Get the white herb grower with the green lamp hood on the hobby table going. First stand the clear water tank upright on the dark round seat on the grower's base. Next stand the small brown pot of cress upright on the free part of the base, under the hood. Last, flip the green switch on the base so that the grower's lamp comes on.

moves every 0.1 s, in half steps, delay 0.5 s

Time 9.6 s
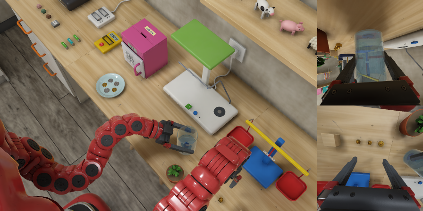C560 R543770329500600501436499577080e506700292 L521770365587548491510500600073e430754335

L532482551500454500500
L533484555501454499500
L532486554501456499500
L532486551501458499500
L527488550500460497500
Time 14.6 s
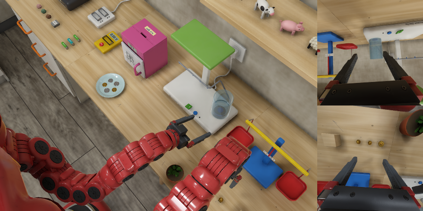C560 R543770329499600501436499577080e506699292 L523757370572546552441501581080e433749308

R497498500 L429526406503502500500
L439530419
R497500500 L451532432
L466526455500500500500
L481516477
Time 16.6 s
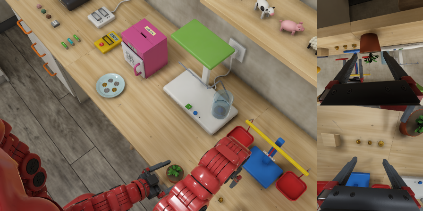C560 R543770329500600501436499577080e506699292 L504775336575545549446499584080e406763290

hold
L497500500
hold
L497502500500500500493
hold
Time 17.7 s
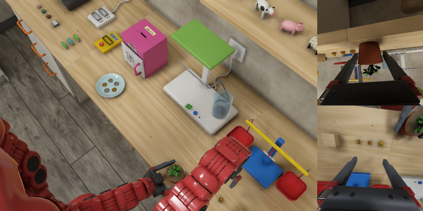C560 R543770329500600501436499577080e506699292 L507780338575545548446499584073e408765293

L497498500
L498484511
L499466524500500497493
L500448544
L501436561
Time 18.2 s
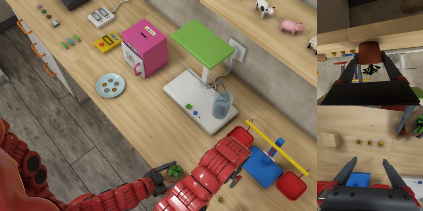C560 R543770329500600501436499577080e506699292 L507780338575546548446499584064e409765293

L500438585500500500500
L501446605
L503466617500502500500
L500482626
L500492629
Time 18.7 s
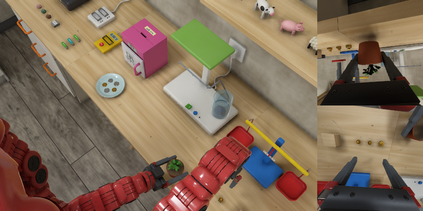C560 R543770329500600501436499577080e506699292 L508772345576545548447500585064e412761294

L500496629e547500602
L502498627e546500609
L502498627500502500500e542502616
L500500626e538504623
L499500627e531504628
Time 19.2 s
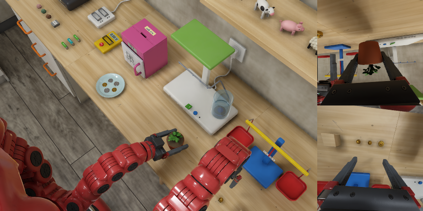C560 R543770329500600501436499577080e506699292 L508765371576545547447500585064e421757308

L499500619499502499500e524502624
L498502608
L497500588
L497500568
L497500538
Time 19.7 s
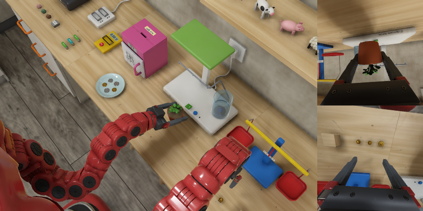C560 R543770329500600501436499577080e506699292 L509765400576545547448499585064e429757331

hold
hold
L499500499
hold
L501500501
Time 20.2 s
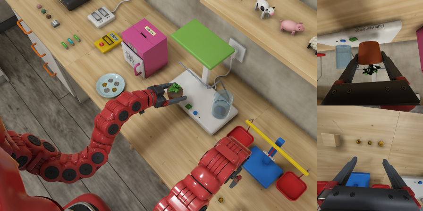C560 R543770329500600501436499577080e506700292 L510765418577545546449500586064e431756349

L512504508500502500500
L528506517
L543512524
L551516528
L551514528
L546510527
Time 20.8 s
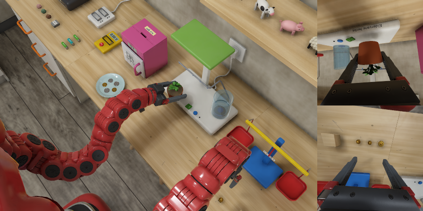C560 R543770329500600501436499577080e506700292 L510765419577545546449500586064e431756350

L540512521
L536512520500502500500
L529514516
L519520512
L509522505
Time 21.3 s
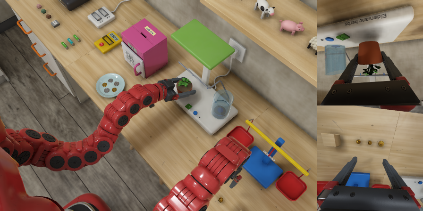C560 R543770329500600501436499577080e506700292 L522768426577545546449500586064e435755360

L503516503
hold
hold
hold
hold
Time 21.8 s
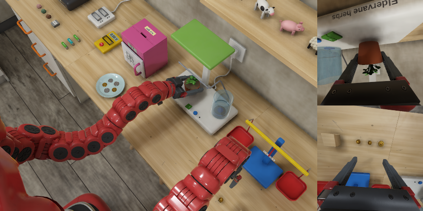C560 R543770329500600501436499577080e506700292 L528771430577546545449500586064e436754367

hold
hold
L500500497
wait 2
L500500497500500500516
hold
L500500497
hold
L491494492
L475484482
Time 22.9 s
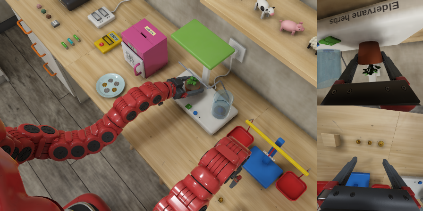C560 R543770329500600501436499577080e506700292 L528773430577546545449500586064e436755368

L455472472
L438460464
L431460460500500500500
L434460463
L449474472
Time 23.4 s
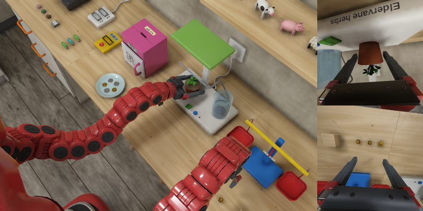C560 R543770329500600501436499577080e506700292 L527772429577546545449500586080e436755366

L471486484
hold
hold
L497500500
hold
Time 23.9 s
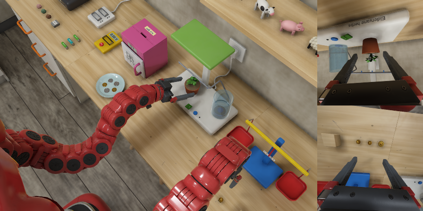C560 R543770329499600501436499577080e506700292 L514764421577545544450500587080e432755353

hold
hold
L497498500
L496498502
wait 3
L504504490497496503460
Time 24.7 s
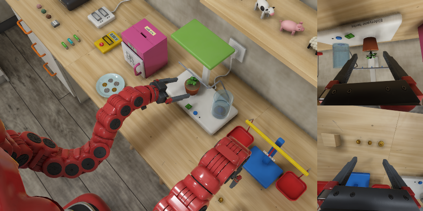C560 R543770329500600501436499577080e506700292 L512763420577546545450500586080e432755352

L512510478495494506460
L520516464492490512460
L524520457491488513460
L525520452491486516460
L524522451488486516460
L521522454488486516469
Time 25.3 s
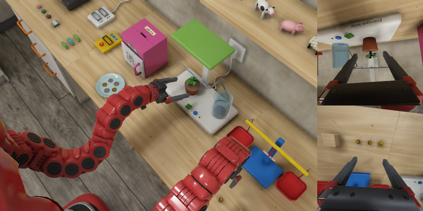C560 R543770329500600501436499577080e506700292 L512763420576546545449500586080e432755352

L517522461491486513500
L512522473493490510500
L508528480
L502528489
L500524494
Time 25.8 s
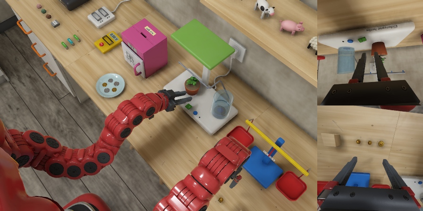C560 R543770329500600501436499577080e506700292 L518768410565559548441501580010e440750345

L497520497
L499518499
L499514499
L499512499
hold
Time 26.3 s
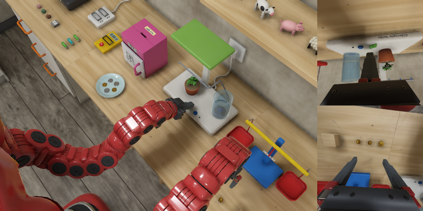C560 R543770329500600501436499577080e506700292 L521774405559564549436500577000e442751344

L497502500
L497490500
L497476500
L488458492
L478450482e508474491
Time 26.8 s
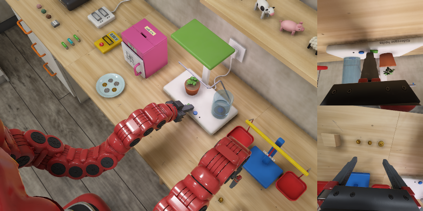C560 R543770329500600501436499577080e506700292 L521777404559564549436500577000e441752343

L480464481e505480491
Le506486505
hold
hold
hold
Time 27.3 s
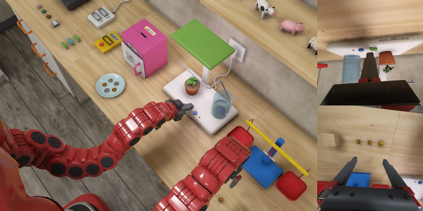C560 R543770329499600501436499577080e506700292 L520772404559564549436500577000e441749341

L481480488500500500540
L467458474500500500540
L450434459500500500540
L442426451501500501540
L443428452501498501540
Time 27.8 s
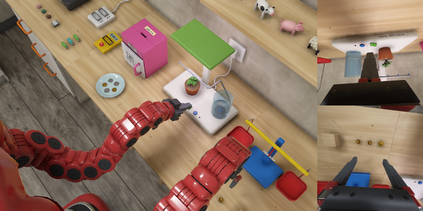C560 R543770329500600501436499577080e506699292 L518769402559564549436500577000e441747340

L452440461501498501540
L469462474500498500534
hold
hold
hold
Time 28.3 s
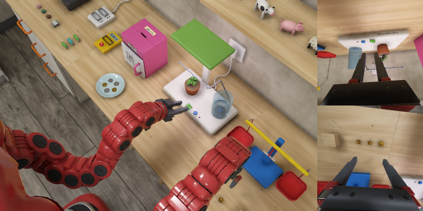C560 R543770329499600501436499577080e506699292 L509758395560564549437500577039e440742329

hold
hold
hold
hold
hold
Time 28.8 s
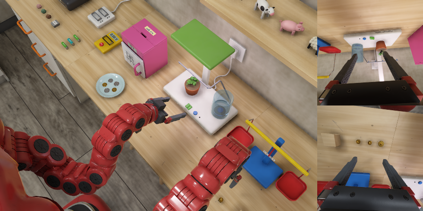C560 R543770329500600501436499577080e506699292 L505752391559564549436501577080e439739326

hold
hold
hold
hold
hold
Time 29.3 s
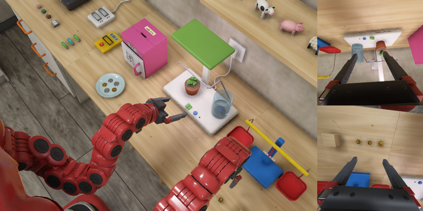C560 R543770329500600501436499577080e506699292 L505752391559564549436500577080e440739325

hold
hold
hold
hold
hold
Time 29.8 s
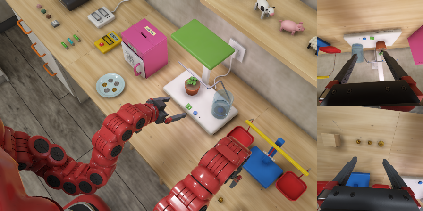C560 R543770329500600501436499577080e506699292 L505752391559564549436500577080e440739325

done
